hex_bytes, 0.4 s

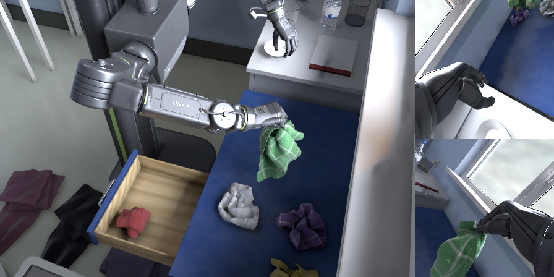R 167 821 731, 51 85 16, 81 -53 25, 0, tips 14 36 105, 21 41 105, 5 40 106, -9 36 47, -18 35 43. L 231 909 1148, 0 100 0, -66 0 75, 31, tips 12 -17 104, 17 -61 106, 3 -61 105, -10 -62 102, -23 -64 92. Base. Camera 1217, -2 77 64, 100 3 0

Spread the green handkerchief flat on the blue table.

B08A149468057768C8FFF8008008008008008008008008008008008008008008008008008008008008009B6800800800800800800800800800800800800800800800800800800
